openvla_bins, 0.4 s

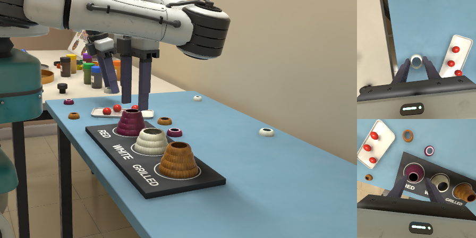R -109 -42 1046, -5 95 29, 64 26 -73, 64. L -219 -104 1377, 18 90 40, 48 28 -83, 48. Camera 361, 5 -96 -29

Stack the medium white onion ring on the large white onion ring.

153 128 89 127 137 131 127 150 125 65 127 154 135 93
